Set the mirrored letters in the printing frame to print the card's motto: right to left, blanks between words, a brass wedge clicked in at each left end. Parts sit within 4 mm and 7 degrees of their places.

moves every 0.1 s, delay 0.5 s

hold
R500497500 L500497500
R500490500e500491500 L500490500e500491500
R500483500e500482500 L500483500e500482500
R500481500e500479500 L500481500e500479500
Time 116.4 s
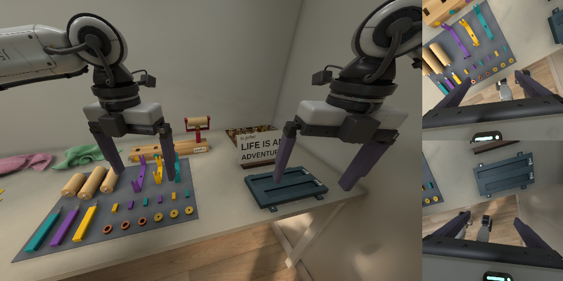C532 R557563308500600500599500486128e615507262 L462565317500600500599500486128e394511287 E508532

R500484500e501482500 L500484500e500482500
R500490500e500489500 L500490500e499488500
Le500497500
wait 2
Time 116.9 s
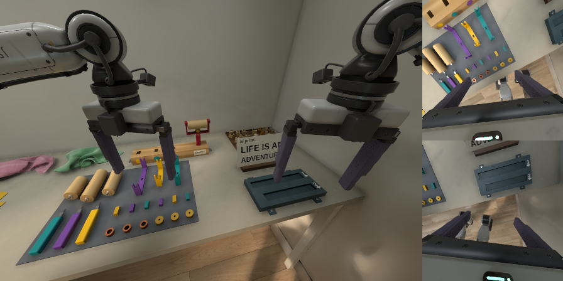C532 R557562308500600500599500486128e615506262 L462564317500600500599500486128e395511287 E508532

hold
hold
B500500497
B500500488
B500500474
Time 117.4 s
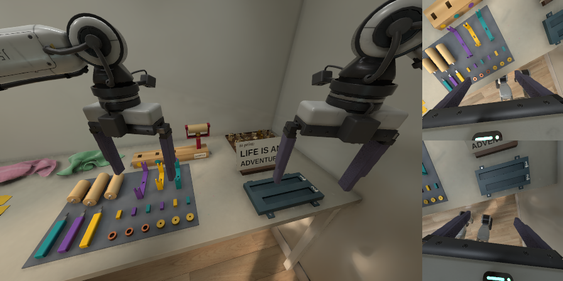C532 R557562308500600500599500486128e615506262 L462565317500600500599500486128e394511287 E508532

L501500500 B500500461
R501500500 B500500450
R501500499 L501500500 B500500441
B500500434
L501499500 B500500430
B500500428
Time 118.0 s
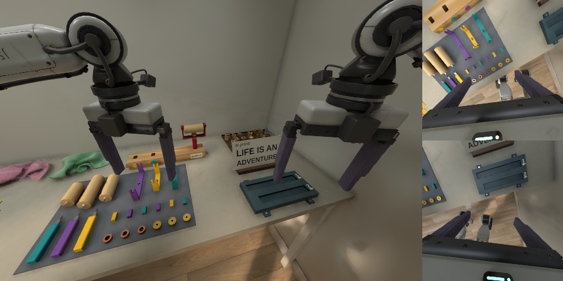C532 R557562308500600500599500486128e615506262 L462565317500600500599500486128e395511287 E508532

B500500428
L500500500 B500500431
B500500437
B500500445
B500500454
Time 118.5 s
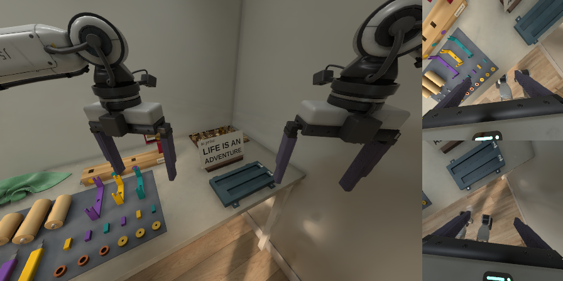C532 R557562308500600500599500486128e616507258 L462565317500600500599500486128e397511290 E508532

L499500500 B500500466
B500500479
R499500501 B500500491
L499500500 B502500490
B505500477
